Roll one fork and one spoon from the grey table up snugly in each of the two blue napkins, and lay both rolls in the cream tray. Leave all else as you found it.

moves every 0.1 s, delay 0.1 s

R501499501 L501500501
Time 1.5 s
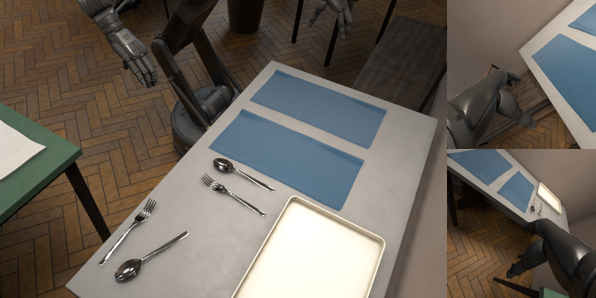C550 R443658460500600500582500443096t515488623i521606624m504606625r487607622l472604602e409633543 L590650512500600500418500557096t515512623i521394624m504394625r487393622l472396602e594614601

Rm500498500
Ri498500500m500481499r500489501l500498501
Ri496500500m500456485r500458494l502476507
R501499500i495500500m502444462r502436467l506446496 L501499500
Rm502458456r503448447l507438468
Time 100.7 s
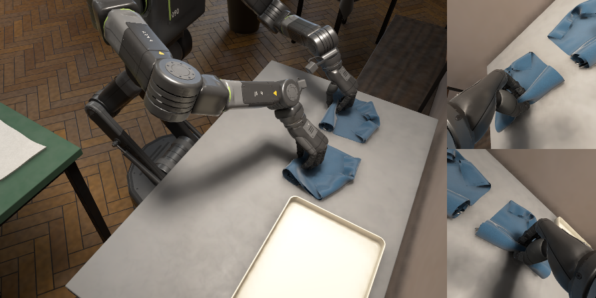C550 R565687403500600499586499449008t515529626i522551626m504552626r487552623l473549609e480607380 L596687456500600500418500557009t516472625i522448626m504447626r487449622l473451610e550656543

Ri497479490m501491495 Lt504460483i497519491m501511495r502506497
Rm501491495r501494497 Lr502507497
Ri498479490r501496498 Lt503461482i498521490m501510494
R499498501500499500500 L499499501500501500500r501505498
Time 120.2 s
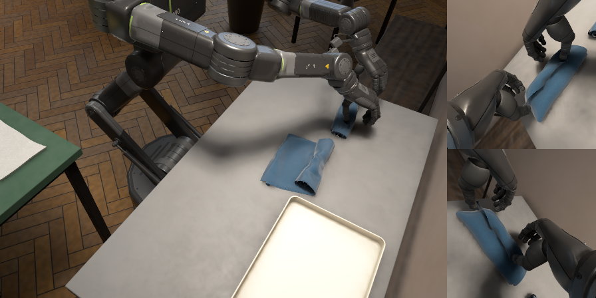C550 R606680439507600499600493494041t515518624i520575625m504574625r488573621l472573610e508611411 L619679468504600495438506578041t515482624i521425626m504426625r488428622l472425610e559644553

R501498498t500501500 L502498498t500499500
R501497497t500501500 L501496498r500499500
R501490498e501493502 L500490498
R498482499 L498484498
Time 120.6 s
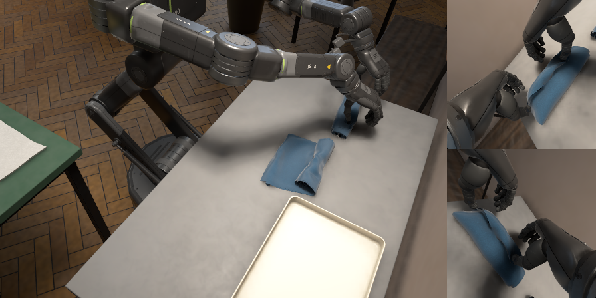C550 R607680438507600499600493494040t515519624i521574625m504574626r488574621l473576610e508611412 L620679468504600495438506578040t515481624i521426625m504426625r488426622l473424609e559644553

R488475494 L489476493
R476475485501501501500 L478475485
R463482475 L465482474501501500500
R454493469500501501500e468486457 L455493467
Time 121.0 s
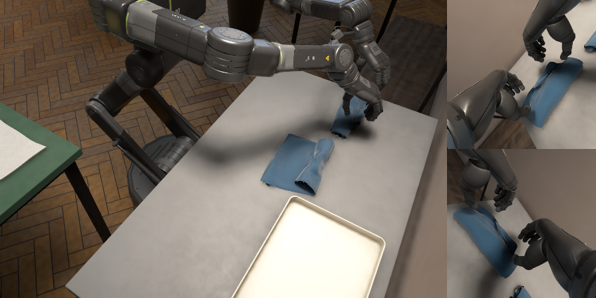C550 R600670433507600499600493494040t515519624i521574625m504574626r488574621l473576610e502603401 L613670462504600495438506578040t515481624i521426625m504426625r488426622l473424609e560642550

R449501466500501502500e464489458 L451500464501502501500
R448502466e460491460 L450502465501501501500e496507478
R448503467501501502500e459495464 L452502466501501501500
R448502467500501502500 L451502465501501501500
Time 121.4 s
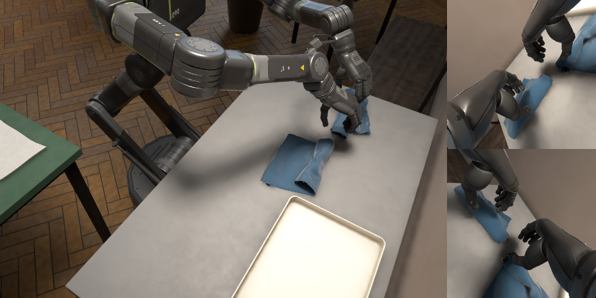C550 R579671419505600499600495492040t515519624i521574625m504574626r488574621l473576610e487599385 L593671448503600497439505579040t515481624i521426625m504426625r488426622l473424609e558646542

R448502467500501503500 L451501465501502502500
R448503467 L451502465502502501500
R449503466500501502500e451496477 L452502465
R449503467500501502500 L451502465501501501500
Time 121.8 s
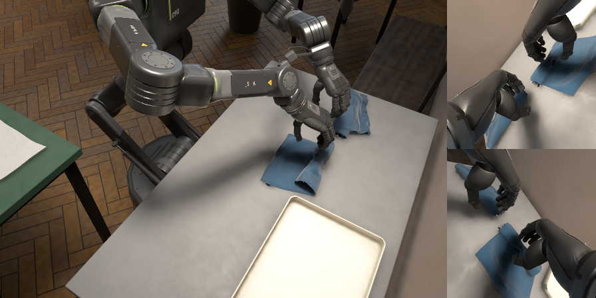C550 R559672405503600499600497491040t515519624i521574625m504574626r488574621l473576610e467599373 L574672433502600499441502580040t515481624i521426625m504426625r488426622l473424609e554648529

R450504468501501502500 L452504467501501501500
R452509471501501502500 L455509469501501501500
R467521480500501502500 L469521479
R484532491e493512499 L485532490
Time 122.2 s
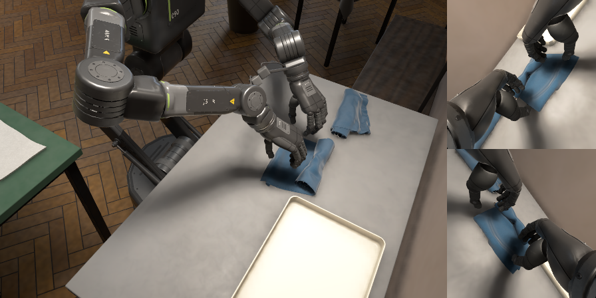C550 R540677394501600500599499489040t515519624i521574625m504574626r488574621l473576610e448600368 L557676420501600500442500581040t515481624i521426625m504426625r488426622l473424609e547651516

R497531499 L497531499
R500523502 L500523502
R500513502 L500514502
R499507501 L499508501
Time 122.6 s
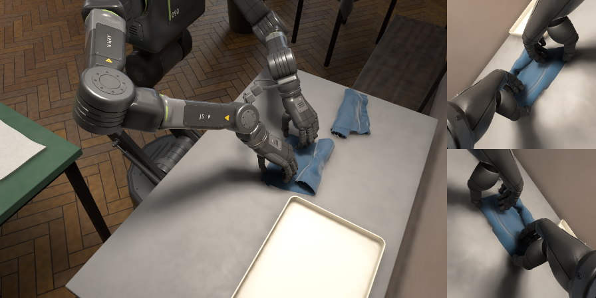C550 R540687393500600500599500489040t515519624i521574625m504574626r488574621l473576610e450604369 L556687420500600500441500581040t515481624i521426625m504426625r488426622l473424609e544655518

hold
hold
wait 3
Rm500501500 L501499502
L501499503
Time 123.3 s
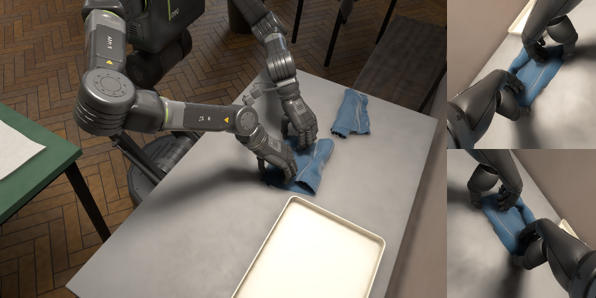C550 R540688393501600499599499489040t515519624i521574625m504574625r488574621l473576610e450605369 L556688420500600500441500581040t515481624i521426625m504426625r488426622l473424609e544655518

hold
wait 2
L500501501
hold
L499502501
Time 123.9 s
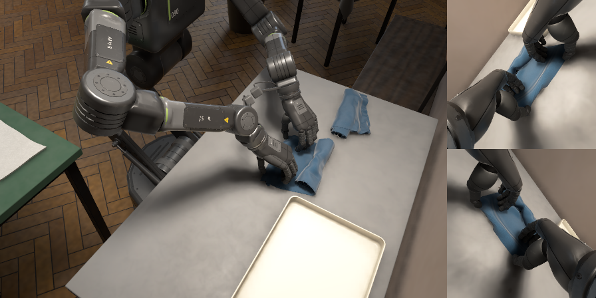C550 R540688393501600500599499489040t515520624i521574625m504574625r488574621l473576610e450605369 L556688420501600499441501581039t515481624i521426625m504426625r488426622l473424609e544655518

hold
Rm499500500
hold
Ri501500500
Ri501500501 Li501500500
Rm500501501
hold
Rm501500500 Lm500500501
Li500499500
Lt501500500
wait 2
Ri500500499 Lm500499500
hold
Li499500500
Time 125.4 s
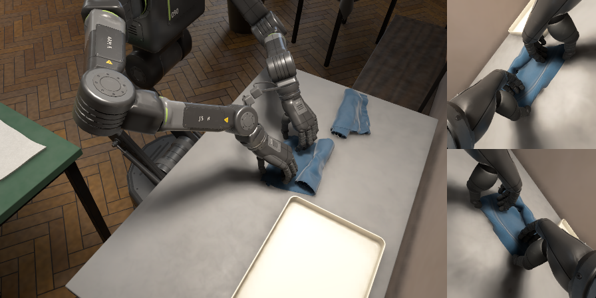C550 R540688393501600500599499489039t515520624i521574625m504574625r488574621l473576610e450605369 L556688420501600499441501581039t515481624i521426625m504426625r488426622l473424609e544655518

Ri500501500 Lt501499500
Rt500505500i500496500m500495500r500496500l500497500 Lt500495500i500504500m500504500r500505500l500506500
R500501501 L500502502
R500502501r500496500l500497500 Li500504500m500505500r500505500
Rt500505500i500496500m500495500r500496500l500496500 L500503502t500495500i500504500m500505500r500506500l500505500
Ri500496500r500496500l500496500 L500503501i500504500m500505500r500505500l500505500
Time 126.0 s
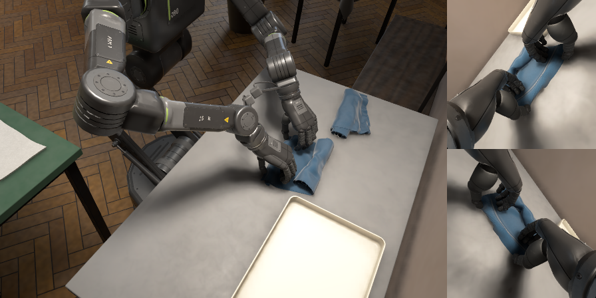C550 R540688393500600500599500489034t515522624i521571625m504570625r488570621l473574610e450605369 L556688420501600499442501581033t515478624i521429625m504430625r488431622l473429609e544655518

Rt501505500m500495500r500496500l500496500 Lt500495500i500504500m500505500r500506500l500505500
Rt501506500i500496500m500495500r500496500l500495500 Lt500494500i500505500m500505500r500506500l500505500
Rt501507499i499496500m500495500r500496500l500495500 Lt500494500i500505500m500505500r500506500l500504500
Rt501508499i499496500m500495500r500496500l500494500 Lt501493500i500505500m500505500r500506500l500505500
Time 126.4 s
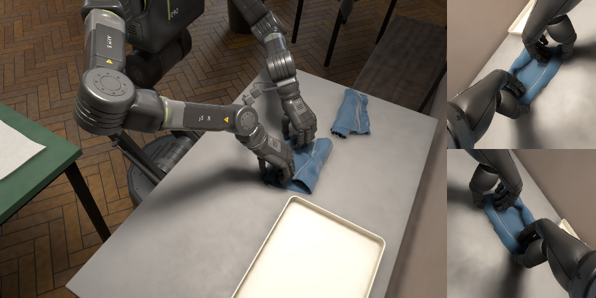C550 R540688393500600500599500489028t514523625i522567625m504565625r488566621l473569610e450605369 L556688420500600499442501581027t514476625i521432625m504435625r488437622l473435609e544655518

Rt501508499i500495500m500495500r500496500l500494500 Lt501492499i500506500m500505500r500506500l500504500
Rt500505500i500495500m500495500r500496500l500494500 Lt501491499i500506500m500505500r500506500l500505500
Rt500503500i500495500m500495500r500496500l500494500 Lt500492499i500507499m500505500r500506500l500505500
Rt500504500i500494500m500495500r500496500l500494500 Lt500495500i499507499m500505500r500506500l500505500
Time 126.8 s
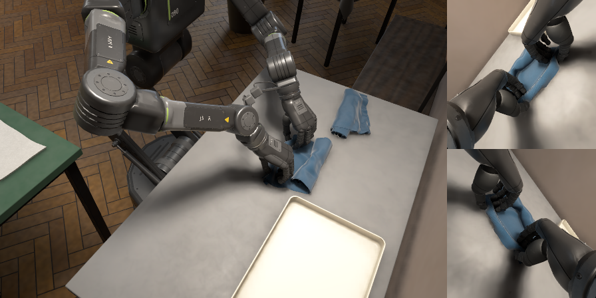C550 R540688393501600500599499489014t515531624i521563626m504558625r488560621l472560610e450605369 L556688420501600499442501581013t515468624i522438626m504442625r488446622l472441609e544655518

Rt500504500i500494500m500495500r500496500l500494500 Lt500496500i499507499m500505500r500506499l500505500
Rt500504500i500493499m500495500r500496500l500494499 Lt500495500m500505500l500505500
Rt500504500i499498499m500495500r500496500l500494499 Lt500495500i500506500m500505500l500505500
Rt499505500m500494500r500496500l500495500 Lt500494500i500501500m500505500l500504500
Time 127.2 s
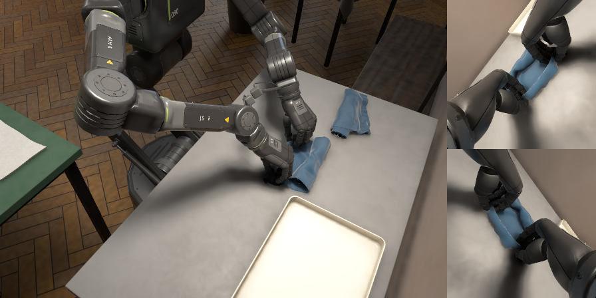C550 R540688393501600500599499489005t516535624i522559626m504552626r488555621l472553609e450605369 L556688420501600499442501581003t515463625i521442626m504448626r488452621l472448609e544655518

Rt500505500m500495500r500496500 Lt500494499i500501499m500505499
R498501499t500505500i500499500r500496500 L501502503t500492499m500505499
R500497499t500506500m500500499r500496500 L502498503t500491497i500507498m500503498
R503491498t500507499m500500499r500496500 L505491501t502479492i499513496m501506497e507493498
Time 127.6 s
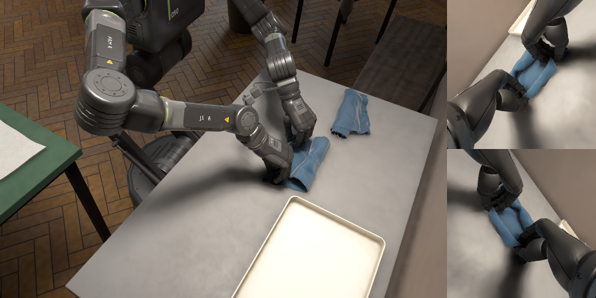C550 R540687393501600500599499489001t516538625i521559626m504549626r488550621l472549610e450605369 L556687420501600499442501581001t516462626i521442626m504450626r488452621l472451609e544655518

R509482497t499508499 L510482499t503468484i499519493m501510494
R515476495t499508498i500497499m500497499r500499500l500501500 L516476496t504465482i498520492m501511494
R522476493t501518492i499490496m500493496 L522476494
R527481491500500499500t503530484i499483493m501489494e521487505 L528481491499500500500m502511494
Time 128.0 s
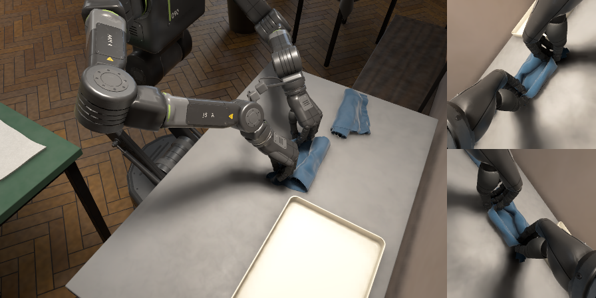C550 R543682392500600500599500489000t516542625i521559626m504552627r488547621l472549610e451602369 L560682419500600500441500581000t518458624i525445626m502450626r488452621l472451609e547651517

R531487488500500498500t503534481i499481492m501487493 L532489489498500499500t502469483
R532494487499500496500t503533482l500499500 L532496488497500497500
R529501488499500495500 L529502489496500497500
R523505491499500496500m502493496 L524505491496500497500
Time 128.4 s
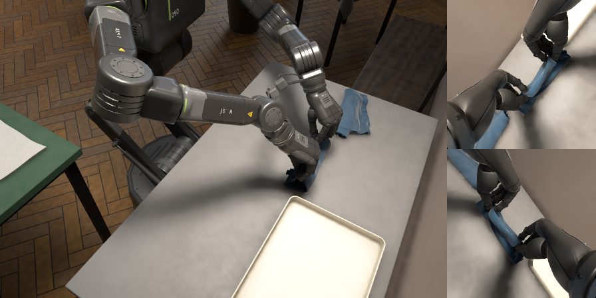C550 R557677386504600499599496489000t517546623i523559626m503546624r488547621l472549610e462600371 L573677414502600497442503581000t518455623i528445626m502452625r488453621l472451609e549645512

R517505493499500497500r500499500 L518505493
R511506496 L512504496
R507504498 L507503498
R504502499 L504502499
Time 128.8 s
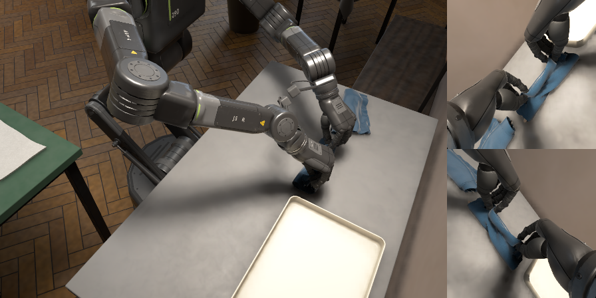C550 R564680384507600499599493489000t517547623i524559626m503546624r488547622l472549610e465602373 L580679411504600495442506581000t518455623i528445626m502452625r488453621l472451609e549644510

hold
hold
hold
hold
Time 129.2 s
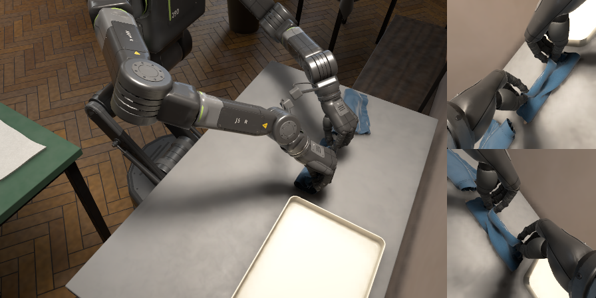C550 R565680383507600499599493489000t517547623i524559626m503546624r488547621l472549610e466602373 L581680410504600495442507581000t518455623i528445626m502452625r488453621l472451609e549643509

hold
R499499502
hold
hold
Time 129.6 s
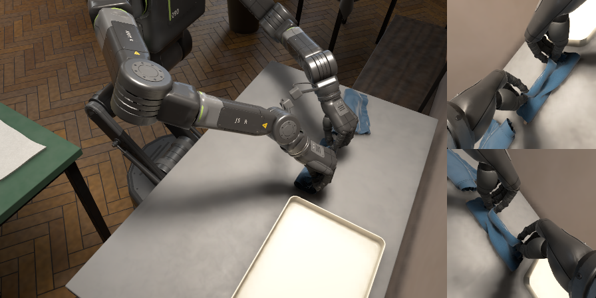C550 R565680383507600499599493489000t517547623i524559626m503546624r488547621l472549610e466602373 L581680410504600495442507581000t518455623i528445626m502452625r488453621l472451609e548643510

hold
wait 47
R501498501t502528485i496482493m502495497r500501500l500501500 L501498500t501472485i492519492m503508496r500499501l500499500
R502498500t500511493i497493496m501504500r499509501l500507501 L502498500t499488494i493509496m501499499r500495501l498492502
R503498500t498485500i498509499m500521502r499520502l498522501 L503497499t497514500i493490500m500481501r499479502l498478502
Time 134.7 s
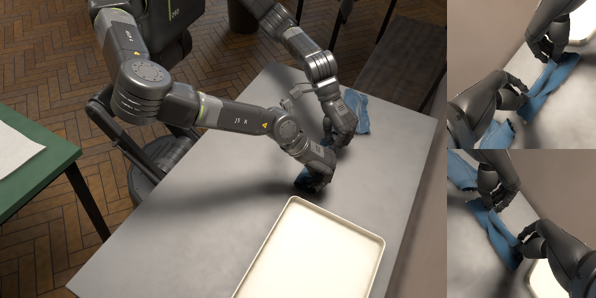C550 R565680383507600499599493489000t517547623i522559626m503546624r488547621l472549610e467602373 L582680410504600495442507581000t519455623i530446626m504451625r488452622l472450609e548643509

R503498500t498472501i500516499m500527501r499528501l500529500 L503498499t496526501i492477500m500475501r499475500l500475501
R503498499t497466502i500518500m501525501r500519500 L503498499t498532501i496478499m501473500r500476499l502478498
R503498499t499477501i500512500m501515500r501509498 L503498500t499522501i498484499m501484499
R502498499t499491500i500504500r501506499l501504499 L502497499t500508500i499495499m500494499l501494499e503494498
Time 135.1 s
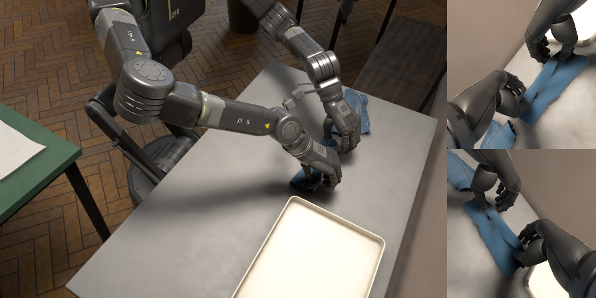C550 R566680382507600498599493489040t515520624i521576625m504573625r487573623l472578610e468602374 L583680409504600495442507581041t515481624i522424626m504425626r487426622l472424610e548642508

R502498500t500499500 L502497499t500501500e504492498
R503497499 L503498500i500501500r500499500e504492499
R503496500 L503497500e504492499
R502491500 L502491500
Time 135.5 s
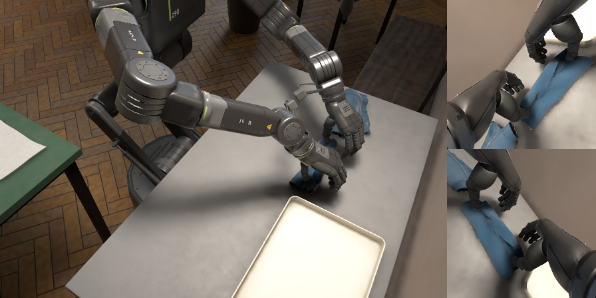C550 R568680381507600499599493489047t515516624i521578625m504577625r487578622l472580609e469602374 L584679408504600495442507581047t515485624i521422625m504422625r488422621l472420610e550639508

R500484502e500490500 L501484502
R499476503500501500500 L501472509
R499473505500503500500 L503466518500498500500
R499481507500505501500 L507467533500496501500
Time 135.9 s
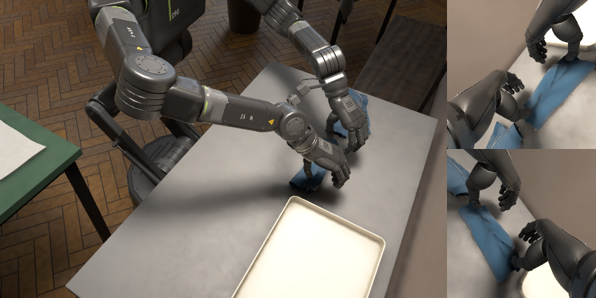C550 R568673382507600499599493488047t515516624i521578625m504577625r487578622l472580609e468598374 L585672410504600495441507581047t515485624i521422625m504422625r487422621l472420610e554636511

R500493510500506501500 L511474544501495501500
R500500511500506501500 L513478552501495501500
R500501511500506501500 L513479552501494501500
R500501511500507501500 L512479552501494501500
